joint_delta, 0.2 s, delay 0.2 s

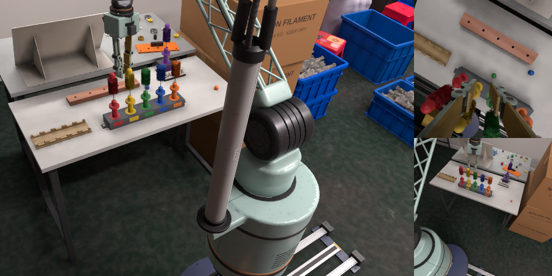R joints -2 49 93 5 45 -24, 838 48 964, -11 6 -99, 36 -93 -10, 36. Torso joints 217. Base. Camera -435 635 1858, 56 -49 -67, -57 -81 11

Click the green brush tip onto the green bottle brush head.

R500576463431492609499 B500500500
